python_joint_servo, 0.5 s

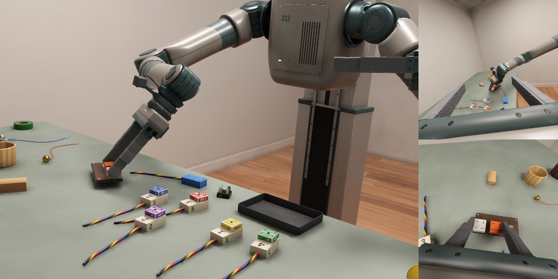R joints 67 10 -81 84 -153 94 92, 759 -35 42, 60 -24 -76, -38 -93 0, 74. L joints 4 46 33 113 -59 75 -49, 508 390 317, 50 -86 -7, -87 -49 -9, 128. Torso joints 691. Camera 1268 854 376, -66 -71 -25, -74 67 5
right.servo_j([1.169, 0.180, -1.413, 1.467, -2.676, 1.635, 1.601])
right.gripper.move(0.074)
left.servo_j([0.069, 0.807, 0.572, 1.965, -1.038, 1.309, -0.856])
left.gripper.move(0.128)
torso.move(0.691)

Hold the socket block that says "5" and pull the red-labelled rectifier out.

right.servo_j([1.262, 0.280, -1.489, 1.633, -2.567, 1.500, 1.473])
right.gripper.move(0.063)
